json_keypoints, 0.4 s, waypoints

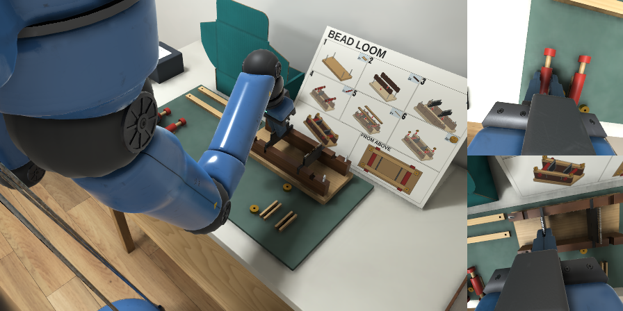R 599 -33 98, 35 -1 -94, 0 -100 1, 5. L 452 315 31, 36 0 -93, -1 -100 0, 22. Base. Camera -16 -481 734, 51 51 -69, 70 -72 -1
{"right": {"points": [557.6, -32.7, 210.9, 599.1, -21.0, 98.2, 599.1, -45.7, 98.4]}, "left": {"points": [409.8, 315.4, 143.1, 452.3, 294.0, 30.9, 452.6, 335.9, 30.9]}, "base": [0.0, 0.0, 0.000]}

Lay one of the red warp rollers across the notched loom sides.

{"right": {"points": [557.6, -32.7, 206.1, 599.1, -23.3, 93.5, 599.1, -43.3, 93.6]}, "left": {"points": [409.6, 315.4, 143.2, 452.3, 305.0, 31.1, 452.4, 325.2, 31.0]}, "base": [0.0, 0.2, 0.000]}
